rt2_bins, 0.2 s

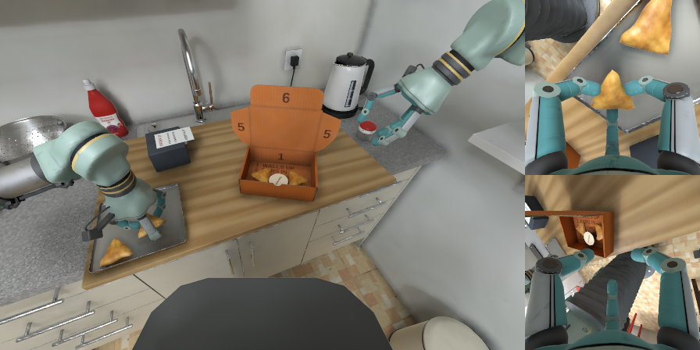R 526 -265 232, 7 50 -87, -60 -67 -44, 62, tips 0 -39 147, 34 20 147, -34 20 147. L 367 270 66, 0 0 -100, -18 98 0, 36, tips 0 26 132, 22 -13 132, -22 -13 132. Base. Head 0 47. Camera 106 0 527, 68 0 -73, 0 -100 0

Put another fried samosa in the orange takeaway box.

0 128 128 128 128 128 128 144 128 128 128 128 128 128 128 128 128 134 115 161 128 128 119 217 128 128 128 128 128 128 128 128 128 128 128 128 128 128
